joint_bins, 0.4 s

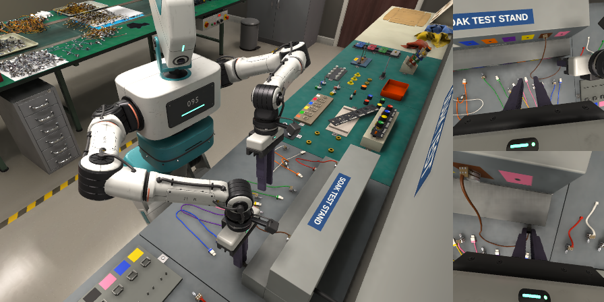R joints 107 33 -113 85 103 -75 40, 540 -188 48, 7 1 -100, 15 -99 0, 11. L joints 116 13 -97 88 106 -81 83, 479 -19 186, 20 -11 -97, 15 -98 14, 28. Torso joints 270. Base. Camera 808 -541 820, -52 56 -65, 72 69 2

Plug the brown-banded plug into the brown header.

128 126 128 125 128 128 128 0 128 128 128 128 128 128 128 56 128 128 128 128
